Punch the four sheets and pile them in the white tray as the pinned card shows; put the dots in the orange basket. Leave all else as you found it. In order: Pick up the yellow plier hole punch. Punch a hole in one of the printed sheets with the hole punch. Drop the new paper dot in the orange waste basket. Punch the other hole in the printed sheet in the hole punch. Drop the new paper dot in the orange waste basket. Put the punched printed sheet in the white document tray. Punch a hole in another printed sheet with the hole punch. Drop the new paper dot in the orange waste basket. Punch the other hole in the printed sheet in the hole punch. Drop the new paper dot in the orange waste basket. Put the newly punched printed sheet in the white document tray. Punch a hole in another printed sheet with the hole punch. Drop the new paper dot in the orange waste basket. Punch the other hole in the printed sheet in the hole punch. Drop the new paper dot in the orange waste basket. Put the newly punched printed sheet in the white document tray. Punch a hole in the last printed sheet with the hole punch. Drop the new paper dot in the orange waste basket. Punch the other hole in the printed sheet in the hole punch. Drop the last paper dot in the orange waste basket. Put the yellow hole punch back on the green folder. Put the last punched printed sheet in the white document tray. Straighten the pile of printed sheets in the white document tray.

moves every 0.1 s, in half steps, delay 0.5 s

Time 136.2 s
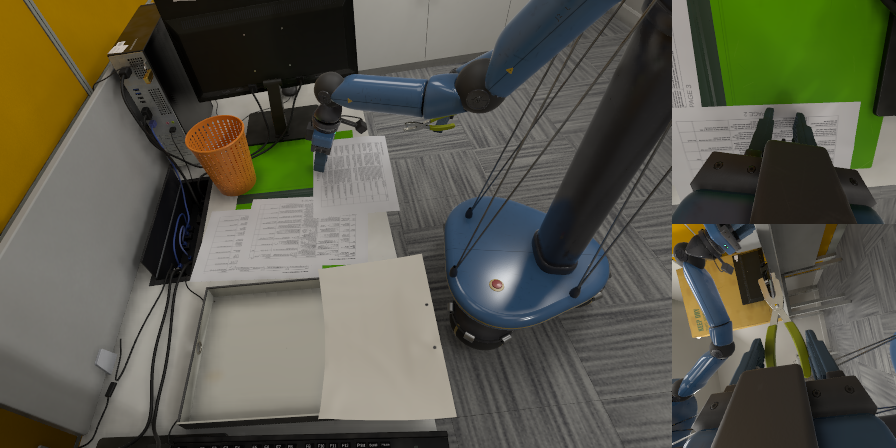C550 R559675490455502411503600500060e621615501 L471670448475597503514500599030e559602415

R483496392500488500500 L504460499
R482494394500488500500 L511440497
R484494395500490500500 L543446496
R484494395500490500500 L575462496
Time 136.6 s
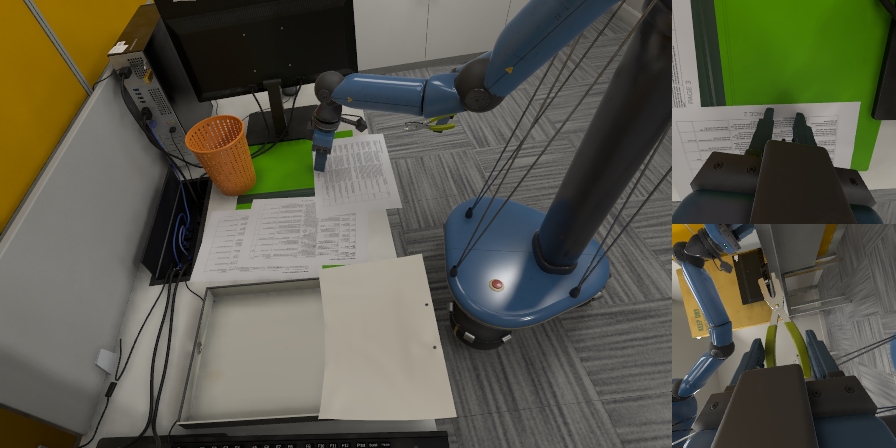C550 R558675489455502411503600500060e621615501 L471670448475597503513500599030e559602416

R484496395500488500500 L590476492499500502500
R486496404500490500500 L595484491
R492496439498494499500 L597486492501500502500
R498498479 L599486493
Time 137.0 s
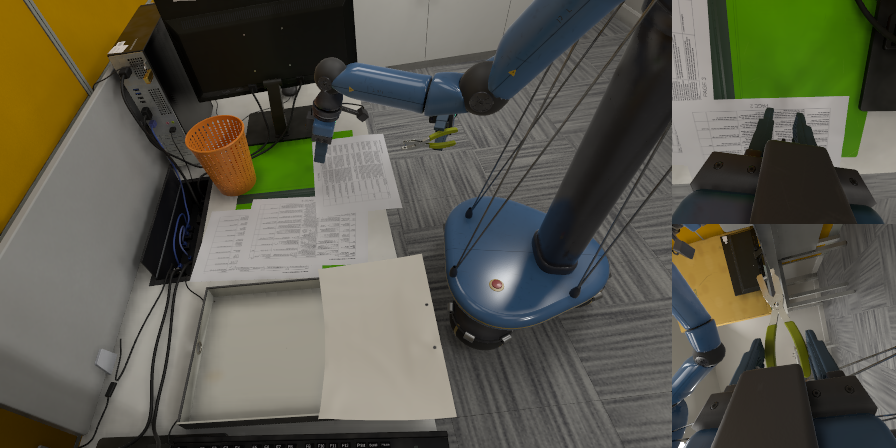C550 R554674466464502407504600501060e627615500 L473660448475597503513500599030e561603415

L599486493499500502500
L599486493499500502500
L597486492501500502500
L590486494
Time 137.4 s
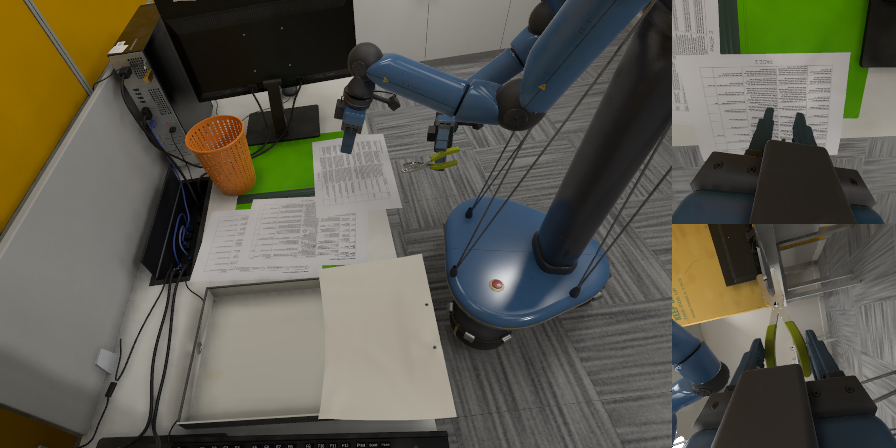C550 R552673444471502404504600501060e626615504 L493655447474596503513500599030e577611410

L556492496500500500500
L518498497
hold
hold
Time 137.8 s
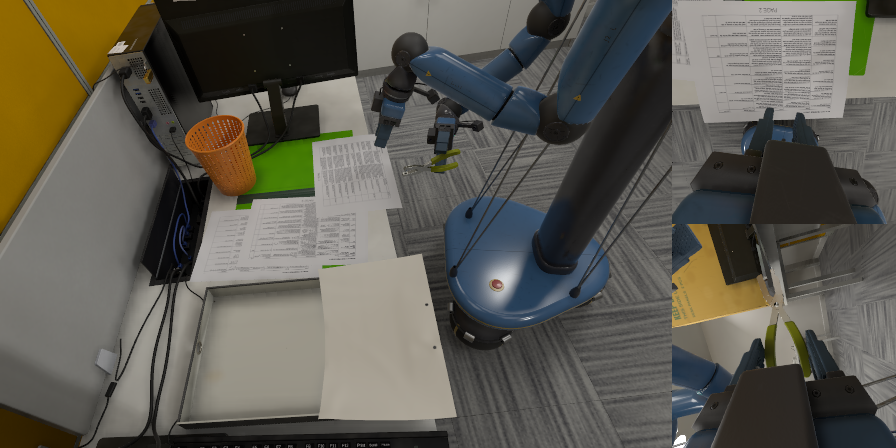C550 R551673443471502404504600501060e624615504 L517651445471596504513500599030e599615400

hold
hold
R482502497499492502500
R464504493499486502500
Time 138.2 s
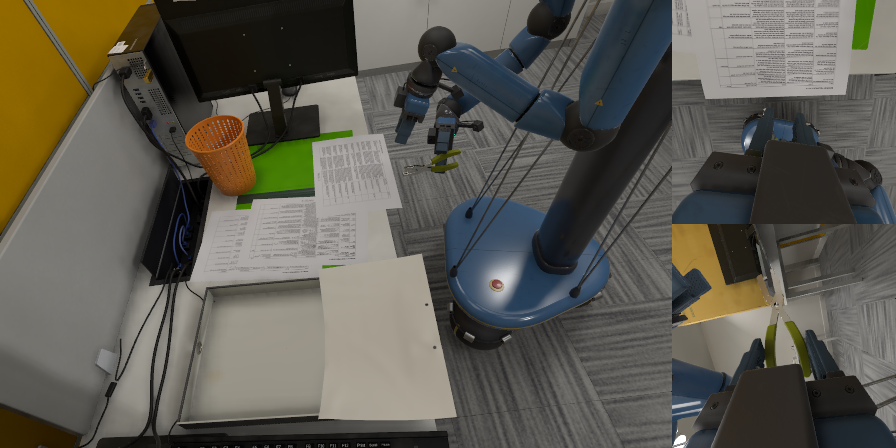C550 R552673443471502404504600501060e624615504 L525650444471596504513500599030e604615396

R462502493498490501500
R473500494
R479498494
R483496493
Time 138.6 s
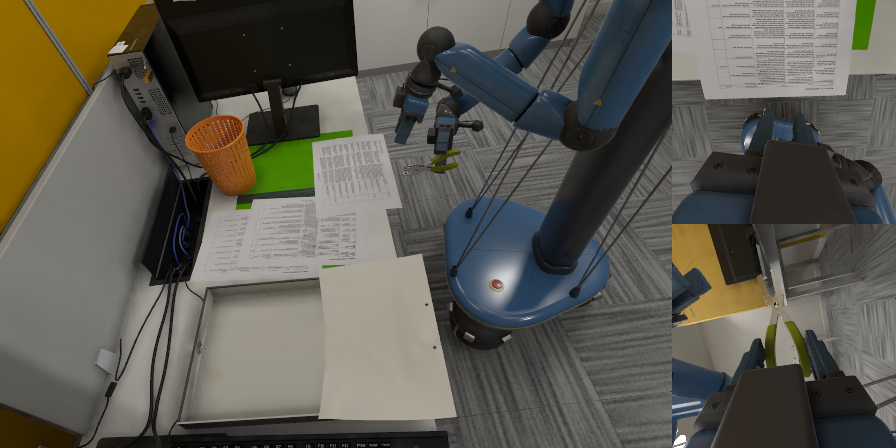C550 R551673443472502404504600501060e624615504 L525650445471596504513500599030e603615397

R487496496
R489496496
hold
R498498499
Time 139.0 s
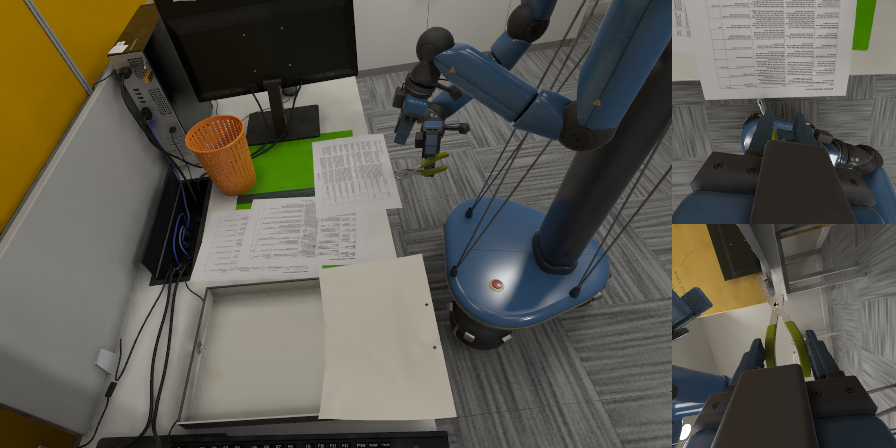C550 R544673442478500402503600500060e612615503 L524650445471596504513500599030e603615397

hold
hold
R500500500500500500492
R500500500
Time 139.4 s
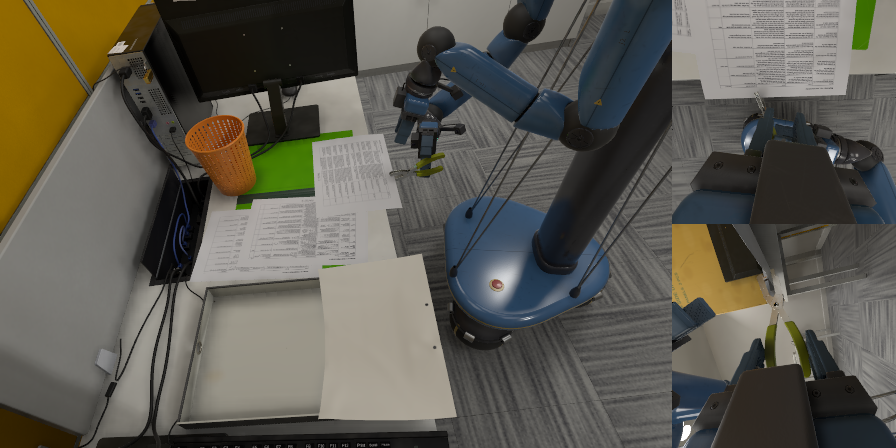C550 R541673440478500402503600500060e609615503 L525650445471596504513500599030e604615397

hold
hold
hold
R500498500500500500496
